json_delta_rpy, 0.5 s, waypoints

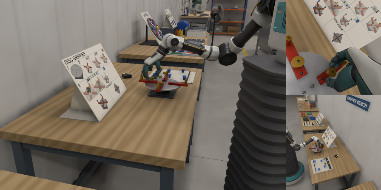R 509 -402 910, 0 -1 -100, 98 19 -1, 30, tips 15 24 124, 24 69 126, 6 70 126, -10 41 66, -21 39 59. Base. Camera 680 933 1327, -9 -93 -36, -100 9 1

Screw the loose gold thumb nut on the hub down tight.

{"arm": {"position": {"x": 0.8, "y": -1.5, "z": -0.1}, "rotation": {"roll": 1.0, "pitch": 0.1, "yaw": 55.2}, "grip": 0.31, "thumb": {"thumb_x": 0.2, "thumb_y": 0.0, "thumb_z": 0.0}, "index": {"index_x": 0.0, "index_y": 0.1, "index_z": 0.0}, "middle": {"middle_x": 0.0, "middle_y": 0.1, "middle_z": 0.0}, "ring": {"ring_x": 0.0, "ring_y": 0.2, "ring_z": -0.2}, "little": {"little_x": 0.7, "little_y": 0.0, "little_z": -0.5}}, "base": {"forward": -0.1, "left": 0.0, "turn_left": 0.0}}
